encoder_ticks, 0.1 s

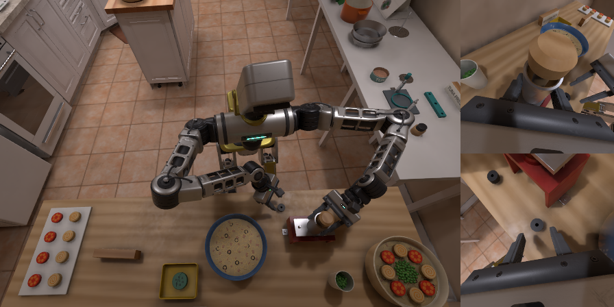R joints 111 21 -104 132 -109 56 67, 323 47 52, 31 43 -85, 80 -60 -1, 50. L joints 115 70 -109 117 -55 40 -32, 446 147 143, 33 -75 -58, -91 -40 -1, 51. Torso joints 319. Base. Camera 559 -128 911, -49 2 -87, 13 99 -5
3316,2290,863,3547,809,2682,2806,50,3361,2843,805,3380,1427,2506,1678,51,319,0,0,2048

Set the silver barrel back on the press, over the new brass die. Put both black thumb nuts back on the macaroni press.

3316,2290,863,3547,809,2682,2806,50,3359,2843,805,3380,1427,2505,1677,74,319,0,0,2048
